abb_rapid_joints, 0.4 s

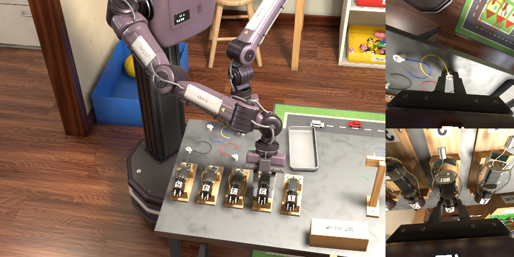R joints 66 7 -37 34 -40 -77 105, 752 -224 71, 32 -39 -86, 76 64 -1, 34. L joints 103 5 -122 97 -49 -3 146, 471 -51 20, 21 -15 -97, 57 82 0, 17. Torso joints 684. Camera 1541 -1025 1383, -59 43 -68, 62 78 -5
T_ROB_R: MoveAbsJ [66.1,7.0,-36.7,34.2,-39.8,-77.1,105.5], vmax, fine, tool0;
T_ROB_R: g_MoveTo 33.7;
T_ROB_L: MoveAbsJ [103.2,5.1,-122.1,96.5,-49.4,-3.0,146.2], vmax, fine, tool0;
T_ROB_L: g_MoveTo 16.9;
Set_torso [683.8];

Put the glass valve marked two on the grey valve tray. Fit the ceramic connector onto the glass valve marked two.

T_ROB_R: MoveAbsJ [64.4,7.5,-26.9,42.6,-47.5,-85.7,110.2], vmax, fine, tool0;
T_ROB_R: g_MoveTo 0.0;
T_ROB_L: MoveAbsJ [103.4,11.5,-118.0,107.4,-54.3,-7.9,148.9], vmax, fine, tool0;
T_ROB_L: g_MoveTo 0.0;
